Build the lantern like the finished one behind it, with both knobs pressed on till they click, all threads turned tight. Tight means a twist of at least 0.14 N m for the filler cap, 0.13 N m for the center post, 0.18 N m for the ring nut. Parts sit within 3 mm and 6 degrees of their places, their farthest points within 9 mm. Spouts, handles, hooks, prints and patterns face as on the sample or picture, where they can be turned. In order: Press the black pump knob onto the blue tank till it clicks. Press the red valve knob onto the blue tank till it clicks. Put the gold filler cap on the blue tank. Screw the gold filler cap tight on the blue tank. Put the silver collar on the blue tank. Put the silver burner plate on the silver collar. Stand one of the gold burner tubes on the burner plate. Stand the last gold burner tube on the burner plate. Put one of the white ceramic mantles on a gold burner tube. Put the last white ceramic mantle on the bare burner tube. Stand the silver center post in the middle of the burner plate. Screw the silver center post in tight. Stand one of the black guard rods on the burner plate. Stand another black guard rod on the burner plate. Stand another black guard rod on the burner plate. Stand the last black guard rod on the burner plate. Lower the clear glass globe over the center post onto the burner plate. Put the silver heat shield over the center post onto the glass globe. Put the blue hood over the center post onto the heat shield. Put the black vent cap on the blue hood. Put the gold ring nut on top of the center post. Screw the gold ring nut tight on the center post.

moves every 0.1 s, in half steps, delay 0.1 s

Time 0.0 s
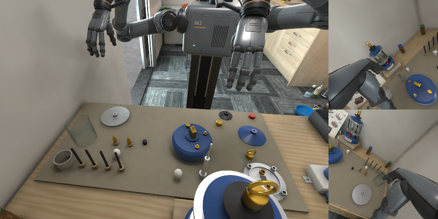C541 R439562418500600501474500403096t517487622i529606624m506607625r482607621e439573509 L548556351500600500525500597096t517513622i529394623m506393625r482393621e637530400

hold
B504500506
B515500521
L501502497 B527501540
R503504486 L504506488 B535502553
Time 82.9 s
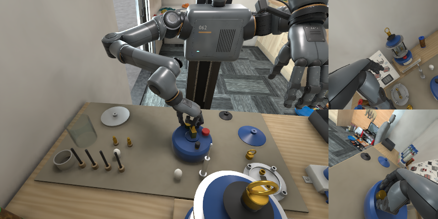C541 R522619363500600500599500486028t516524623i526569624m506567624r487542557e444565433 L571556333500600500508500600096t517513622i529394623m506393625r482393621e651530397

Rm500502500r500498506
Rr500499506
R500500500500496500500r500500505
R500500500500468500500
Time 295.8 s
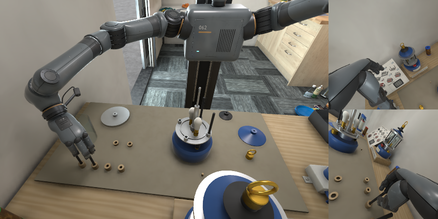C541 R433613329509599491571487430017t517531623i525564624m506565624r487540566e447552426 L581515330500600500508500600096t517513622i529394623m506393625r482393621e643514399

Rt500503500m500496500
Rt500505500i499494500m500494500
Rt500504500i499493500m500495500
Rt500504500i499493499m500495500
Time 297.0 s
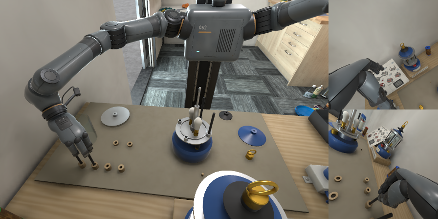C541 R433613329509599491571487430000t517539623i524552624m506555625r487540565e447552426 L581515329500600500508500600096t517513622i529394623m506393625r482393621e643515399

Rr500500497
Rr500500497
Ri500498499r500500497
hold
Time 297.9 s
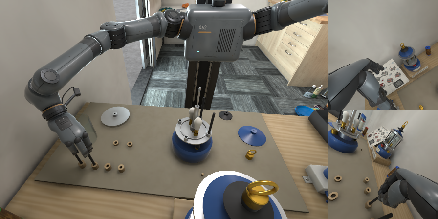C541 R433613329509599491571487431000t517539623i524550624m506554625r487541558e447552426 L581515330500600500508500600096t517513622i529394623m506393625r482393621e643514399

hold
Rm500495497r500501499
R500488500
R500468500
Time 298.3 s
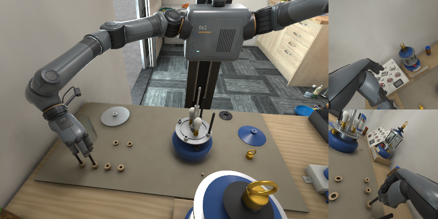C541 R434613329509599491571487430000t517539623i524550624m506554625r487542557e447552426 L581515330500600500508500600096t517513622i529394623m506393625r482393621e643514399

R507450503
R519444510502496498500
R541450517502486498500
R569460525500478500500
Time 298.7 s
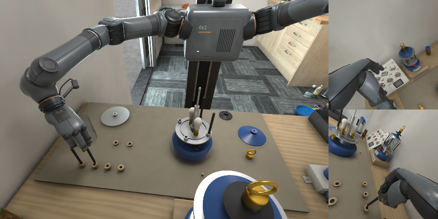C541 R435604330509599491571487431000t517539623i524550624m506554624r486543556e445548428 L581515329500600500508500600096t517513622i529394623m506393625r482393621e643514399

R588468534500474500500e483472541
R595468538500470500500e487474532
R597468538500470500500e491478525
R599468537500470500500e495478515
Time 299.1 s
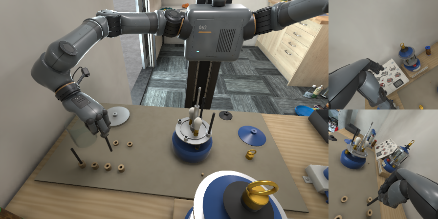C541 R453596336511599493583487446000t517539623i524550624m506554624r486543556e442543436 L581515330500600500508500600096t517513622i529394623m506393625r482393621e643514399

R599468537502470498500e498482511
R597468538502470498500
R596468536500470500500
R596466536500470500500
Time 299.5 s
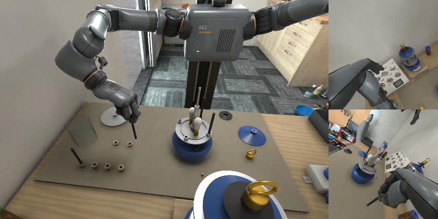C541 R474589344512599496593487466000t517539623i524550624m506554624r486543556e441539439 L581515330500600500508500600096t517513622i529394623m506393625r482393621e643514399

R596466536502470500500
R597468538502470500500
R592470535500472498500
R585472532500474498500t499506498i500499500m500495498e512490479
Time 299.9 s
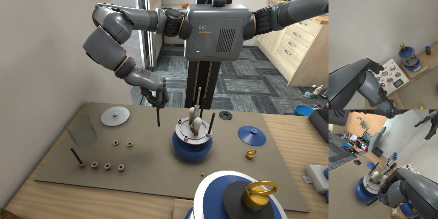C541 R495582352512599498598488487000t517539623i524550624m506554624r486543556e442538437 L581515330500600500508500600096t517513622i529394623m506393625r482393621e643514399

R570476527502478500500e514486478
R552482521502484500500e510496481
R532490513500490500500e506500488
R513496505
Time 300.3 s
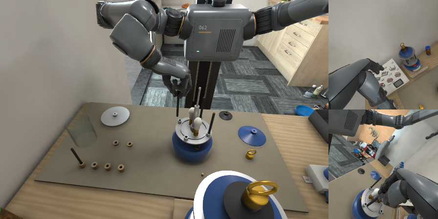C541 R510577358513599501599487503000t516539623i524550624m506555625r486543556e444536433 L581515330500600500508500600096t517513622i529394623m506393625r482393621e643515399

hold
R498500500500500498500t499503499i500501500m500496498r500500501
hold
Rr500499502
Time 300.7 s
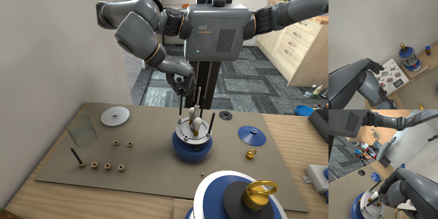C541 R512576359513599501599487506000t516539623i524550624m506555625r486543557e444536433 L581515330500600500508500600096t517513622i529394623m506393625r482393621e643514399

hold
hold
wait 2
R498512500
R498522500
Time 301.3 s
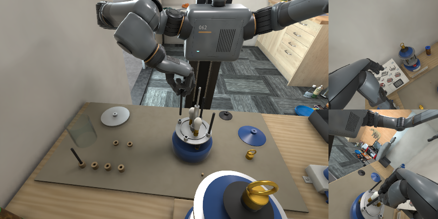C541 R512576359513599501599487506000t516539623i524551624m506555625r487542558e444536433 L581515330500600500508500600096t517513622i529394623m506393625r482393621e643514399

R498526500498500498500
R498524500
R500516500
R502510500
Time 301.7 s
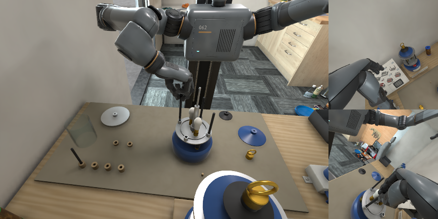C541 R511582359514599500599486506000t516539623i524551624m506555625r487542558e444537433 L581515329500600500508500600096t517513622i529394623m506393625r482393621e643514399

R504506499
R504504499
R502504500
R502506500
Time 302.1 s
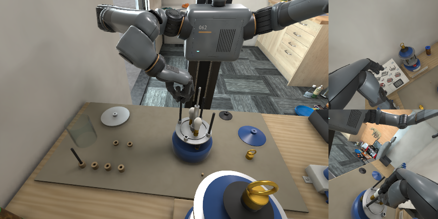C541 R512583359514599500599486506000t516539623i524551624m506555625r487542558e444538433 L581515330500600500508500600096t517513622i529394623m506393625r482393621e643514399

R500508500
R500508500
hold
hold
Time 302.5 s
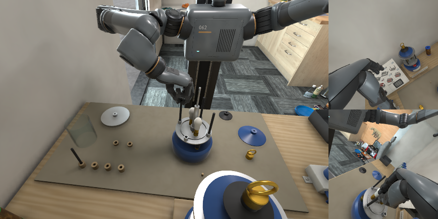C541 R512585358514599499599486506000t516539623i524551624m506555625r487542558e444539433 L581515330500600500508500600096t517513622i529394623m506393625r482393621e643514399

hold
R500508500
R500516500t500503500
R500514500t500501500m500499500
Rt500499500m500501500
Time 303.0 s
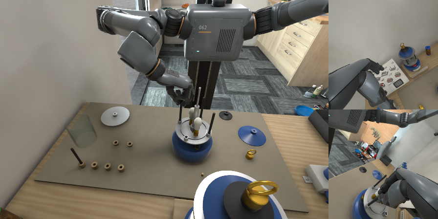C541 R512587358514599500599486506000t516539623i524551624m506555625r487542558e444539433 L581515330500600500508500600096t517513622i529394623m506393625r482393621e643514399

Ri500502500m500502500
Rt500498500i500503500m500502500
Rt500497500i500504500m500502500
Rt500494500i501509500m500506500r500500501
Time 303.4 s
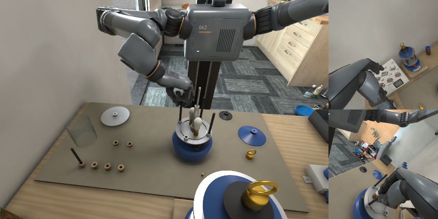C541 R512588358514599500599486506002t516537623i524552624m506557625r487542558e444540433 L581515330500600500508500600096t517513622i529394623m506393625r482393621e643514399

Rt500491500i501512500m500509499r500499504
Rt501494500m500507500r500499505
Rr500499505
Ri500502501r500499504
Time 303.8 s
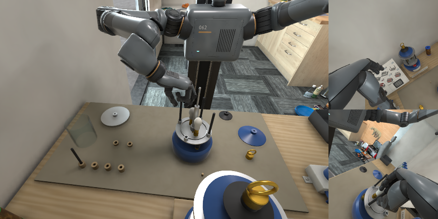C541 R512588358514599500599486506019t516529623i525564624m506565625r487541563e444540433 L581515330500600500508500600096t517513622i529394623m506393625r482393621e643514399

Rr500500503
Rr500500502
hold
hold
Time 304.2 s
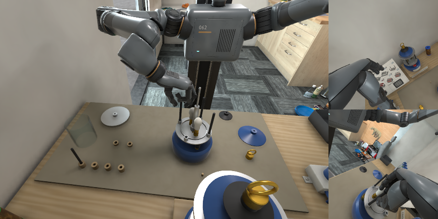C541 R512588358514599500599486506020t517529623i525565625m506565625r487540566e444540433 L581515330500600500508500600096t517513622i529394623m506393625r482393621e643514399

hold
hold
hold
hold
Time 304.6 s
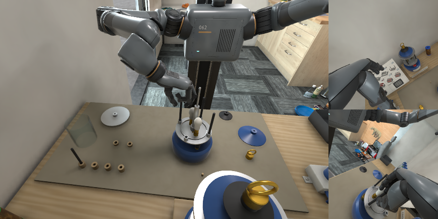C541 R512587358514599499599486506020t517529623i525565625m506565625r487540566e444540433 L581515330500600500508500600096t517513622i529394623m506393625r482393621e643514399

hold
hold
hold
hold
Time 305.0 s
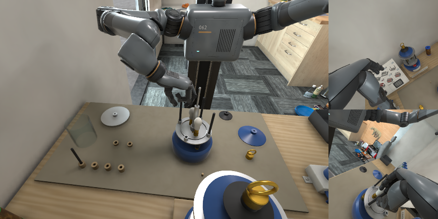C541 R512587358514599499599486506020t517529623i525565625m506565625r487540566e444540433 L581515330500600500508500600096t517513622i529394623m506393625r482393621e643514399

hold
hold
R500480500
R498456498
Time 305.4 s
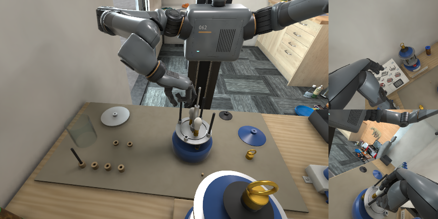C541 R512587358514599500599486506020t517529623i525565625m506565625r487540566e444540433 L581515330500600500508500600096t517513622i529394623m506393625r482393621e643514399

R485438495500506500500
R465438489500512500500t500497500i500503500m500502500e498474517
R436464482500522500500t500495500i500505500m500505500
R412500475502528500500
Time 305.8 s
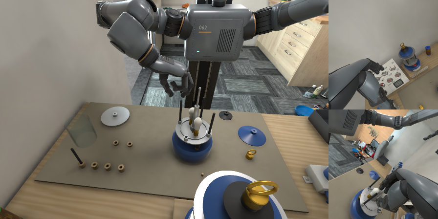C541 R507575356514599498599486500023t517528623i525566625m506566625r487540566e444536434 L581515330500600500508500600096t517513622i529394623m506393625r482393621e643515399

R401524469502532500500
R401528469500532500500
R403528471500532500500
R405528470500532500500
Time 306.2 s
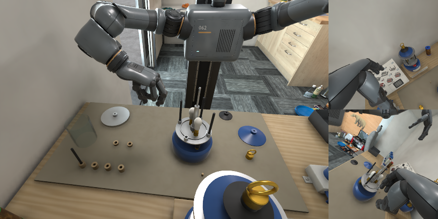C541 R486580350513599496596486476030t517524623i526570625m506570625r487540566e441536440 L581515329500600500508500600096t517513622i529394623m506393625r482393621e643515399

R405528470500532502500e496500511
R405528470500532502500
R405526470500532500500
R403530471500532500500
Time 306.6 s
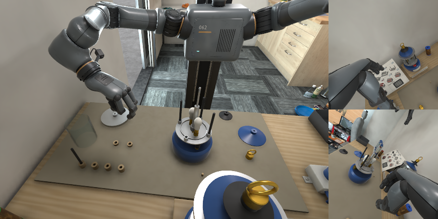C541 R465586344512599494587486453030t517524623i526570625m506570625r487540566e440537443 L581515330500600500508500600096t517513622i529394623m506393625r482393621e643514399

R403528469500532502500
R405528468500532502500
R405528470500532500500
R407526472500532500500e510510473
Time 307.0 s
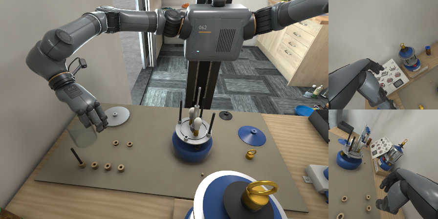C541 R443592337510599492574487434030t517524623i526570625m506570625r487540566e440541440 L581515330500600500508500600096t517513622i529394623m506393625r482393621e643514399

R414524472500530502500
R422520474498526502500
R442518480498520502500
R458512487500514502500
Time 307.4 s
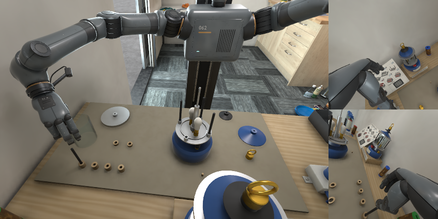C541 R425597331508599490558487420030t517524623i526570625m506570625r487540566e443544433 L581515329500600500508500600096t517513622i529394623m506393625r482393621e643515399

R480504492
R495500497498502500500
R500498500
hold
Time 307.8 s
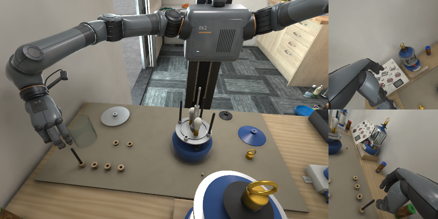C541 R421599330507599489554487417030t517524623i526570625m506570625r487540566e445546430 L581515329500600500508500600096t517513622i529394623m506393625r482393621e643515399

hold
hold
hold
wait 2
R500520502
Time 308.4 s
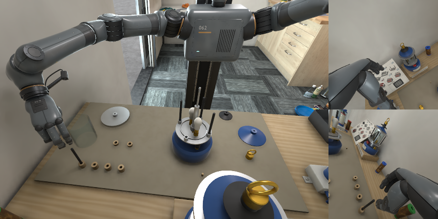C541 R421598330507599489554487417030t517524623i526570625m506570625r487540566e444546430 L581515329500600500508500600096t517513622i529394623m506393625r482393621e643515399

R503542503
R502554502
R500554500t500503501i500496500m500497500
R500546500t500502500i500498500m500498500
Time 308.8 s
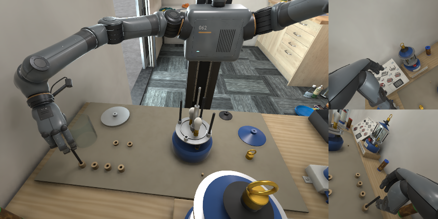C541 R421607331507599489554487417030t517524623i526570625m506570625r487540566e444549430 L581515330500600500508500600096t517513622i529394623m506393625r482393621e643515399

R500532500t500507499i500496499m500496499r500500498
R500516502t500501500i500499500m500499500r500500501
Rt500504499i500497499m500498499r500500499
Rt500499500i500499500m500498500r500500501
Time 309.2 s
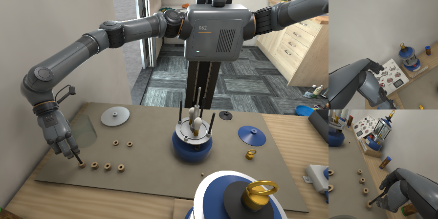C541 R422613331507599489554487417022t517528623i525566625m506567625r487540566e445552429 L581515329500600500508500600096t517513622i529394623m506393625r482393621e643515399

Rt500502500
Rt500505499i500498500m500497499r500500498
Rt500503500i500496500m500496500r500500501
Rt500503500m500496500r500500501
Ri500496500m500497501
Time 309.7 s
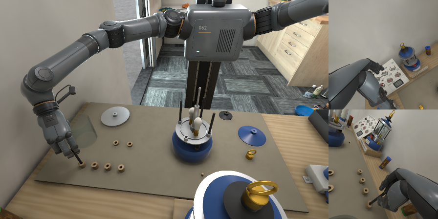C541 R421613331507599489554487417015t517532623i525564624m506564624r487540565e445552429 L581515329500600500508500600096t517513622i529394623m506393625r482393621e643515399

Rt500502500i500496500m500496500
Rt500503500i500496500m500495500
Ri500496500m500495500
Rt500503500i500496500m500495500
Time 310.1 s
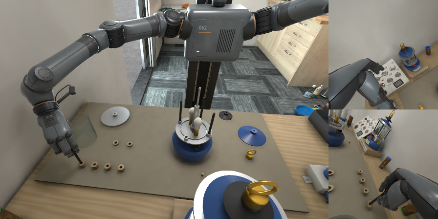C541 R421613331507599489554487417009t517534623i525559624m506559624r487540567e445552429 L581515330500600500508500600096t517513622i529394623m506393625r482393621e643515399

Rt500503500i500496500m500495500
Ri500495500m500495500
Rt500503501
Rt500501499i500499499m500499499
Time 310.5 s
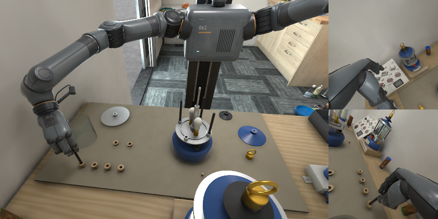C541 R421613331507599489554487417001t517537623i524554625m506553625r487540567e445552429 L581515330500600500508500600096t517513622i529394623m506393625r482393621e643515399

Rt500505498i500498499m500498498r500500497
Rt501506497i500498498
Rt501507498i500497499m500497498r500500497
Rm500497499r500500497
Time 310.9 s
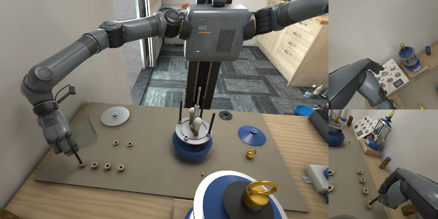C541 R421613331507599489554487417000t517538623i524553624m506552624r487540565e445552429 L581515330500600500508500600096t517513622i529394623m506393625r482393621e643515399

Rt500505499i500496499r500500497
Rr500500497
Rr500500497
R500500500t501506498m500497499
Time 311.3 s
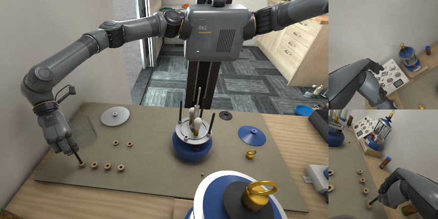C541 R421613331507599489554487417000t517538623i524553624m506551624r487540561e445552429 L581515330500600500508500600096t517513622i529394623m506393625r482393621e643515399

Rr500501497
hold
R500496500
R500478500r500501499
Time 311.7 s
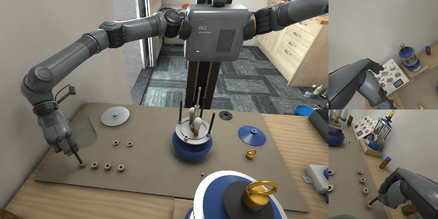C541 R421613331507599489554487417000t517538623i524553624m506551624r487541558e445552429 L581515330500600500508500600096t517513622i529394623m506393625r482393621e643515399

R502458502e498472509
R515446503e489468517
R532446505502498500500e490468527
R561456507502496500500
